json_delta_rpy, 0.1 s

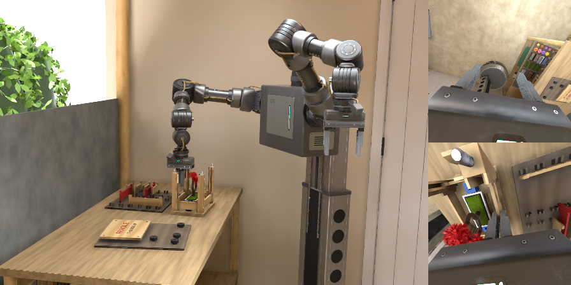R 492 -216 113, 1 0 -100, 80 -60 1, 5. L 280 611 383, -1 0 -100, 89 -46 -1, 80. Base. Camera 1182 1769 618, -39 -91 -15, -92 39 2

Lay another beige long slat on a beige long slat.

{"right": {"position": {"x": 0.4, "y": -0.1, "z": 0.3}, "rotation": {"roll": -0.1, "pitch": -0.1, "yaw": 0.1}, "grip": 0.14}}
